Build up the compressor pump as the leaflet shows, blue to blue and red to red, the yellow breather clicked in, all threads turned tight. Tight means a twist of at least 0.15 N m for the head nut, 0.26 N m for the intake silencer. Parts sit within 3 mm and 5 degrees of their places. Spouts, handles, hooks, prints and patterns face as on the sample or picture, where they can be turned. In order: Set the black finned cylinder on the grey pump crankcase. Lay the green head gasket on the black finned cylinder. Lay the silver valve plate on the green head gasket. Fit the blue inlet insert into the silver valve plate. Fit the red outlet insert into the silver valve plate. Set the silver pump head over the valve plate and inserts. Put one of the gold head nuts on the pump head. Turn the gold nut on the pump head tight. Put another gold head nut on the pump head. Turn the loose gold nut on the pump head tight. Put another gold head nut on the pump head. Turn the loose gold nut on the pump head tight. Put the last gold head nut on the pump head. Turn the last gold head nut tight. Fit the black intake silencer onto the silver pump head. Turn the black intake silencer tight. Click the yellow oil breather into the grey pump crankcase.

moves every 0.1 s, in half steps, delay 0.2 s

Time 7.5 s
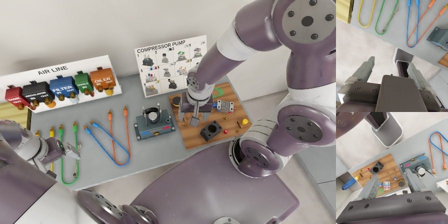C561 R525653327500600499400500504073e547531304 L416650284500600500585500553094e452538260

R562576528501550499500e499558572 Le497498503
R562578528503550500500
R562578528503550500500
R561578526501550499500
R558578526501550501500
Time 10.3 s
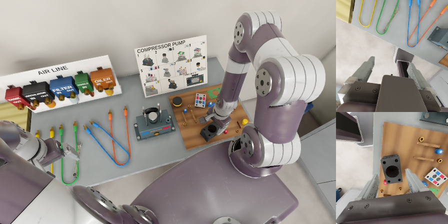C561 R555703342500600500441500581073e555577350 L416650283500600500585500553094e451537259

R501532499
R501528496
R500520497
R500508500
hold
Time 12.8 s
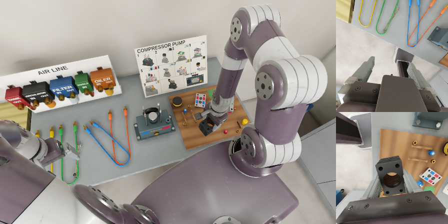C561 R549695343500600499445501583057e549568345 L416649283499600500585501553094e452537259

R432424509503512500500
R432422509500512500500
R429420512501510501500
R428422510501510501500
R428424510503512500500
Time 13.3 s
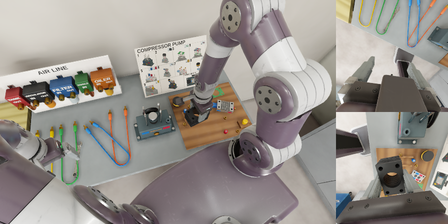C561 R530676346501600499454501589057e539551332 L416650283500600500585501553094e452537259

R422430513503512500500
R415440515501512501500
R408458516501512501500
R404476515501510501500
R414486513501508501500
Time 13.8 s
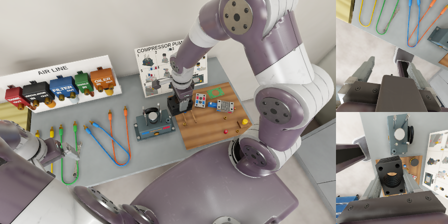C561 R510658349501600499464501593057e534542321 L416650283499600500585500553094e452537259

R431494510501508501500
R455504506
R476510504503502503500
R493506501
hold
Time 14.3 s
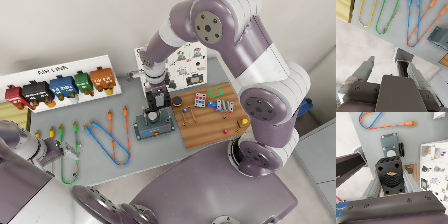C561 R489658352501600499471501596057e524547322 L415650283500600500585500553094e452537259

hold
hold
R489498494
R476504490
R472506489
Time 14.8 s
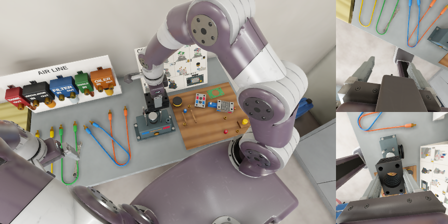C561 R488659352500600500472500596057e523549323 L416650283500600500585500553094e452537259

R476506490
R487508493500502500500
R499508496
R503508497
R503508500
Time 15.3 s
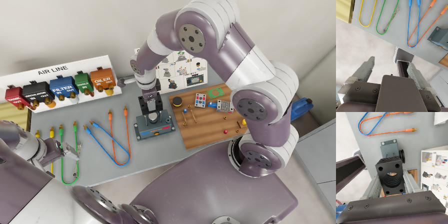C561 R482663350501600500472500596057e518552323 L415650283500600500585500553094e452537259

R503510500
R501514499
R501512499500500500500
R501510499
R501506499
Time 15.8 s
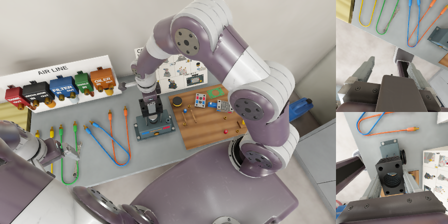C561 R482668350501600500472500596057e516555324 L416650283500600500585500553094e452537259

hold
hold
R501500501
R504494504
R506494506
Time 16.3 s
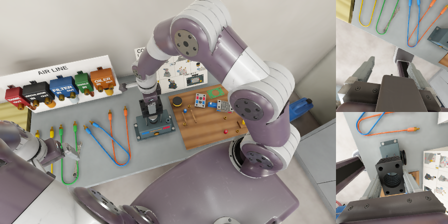C561 R482669350500600499472501596057e516556325 L416650283499600500585500553094e451537260

R504494507
R500490503
R499490499
R496490496
R496492493
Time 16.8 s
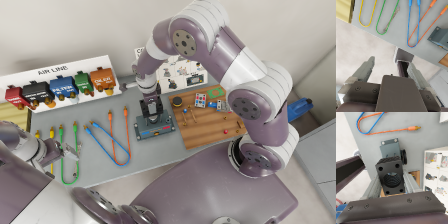C561 R482670350501600498472502596057e516557325 L415650283500600500585500553094e452537259

R500496497
R501500501
R501498501
hold
hold
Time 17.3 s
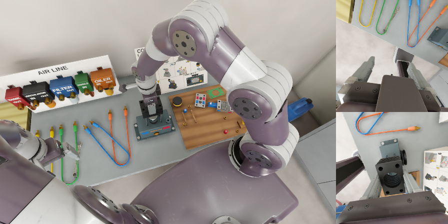C561 R482671350501600499472501596057e515557325 L416650283500600500585500553094e452537259

R501510501
R501530501
R500542500
R500546500
R500548500
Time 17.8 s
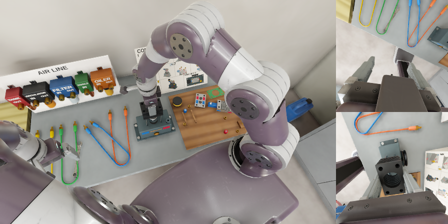C561 R482675350501600499472501596057e514560327 L416649283500600500585500553094e452537259

R500546500
R500544500
R500538500
R500526500
R500512500
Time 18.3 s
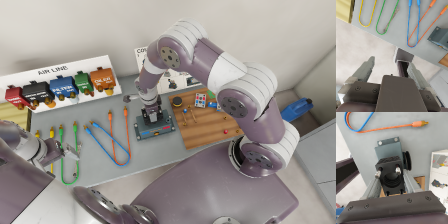C561 R482689350501600500472501596057e509571330 L416650283499600500585500553094e452537259

hold
R501498501
hold
hold
R503504500500500500513
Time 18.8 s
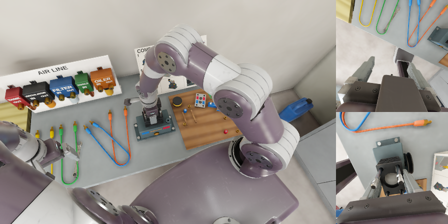C561 R482694349500600500472500596057e507574331 L416650283500600500585500553094e452537259

hold
R503504500
hold
R506494497
R506478497
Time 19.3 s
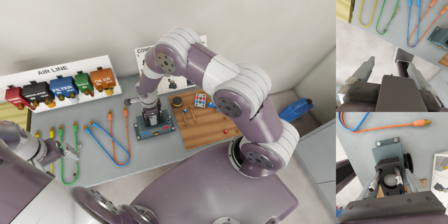C561 R481695350500600500472500596070e507575331 L415650283500600500585500553094e451537259

R504458499
R504440499
R503428500
R503422500
R506422500500500500497
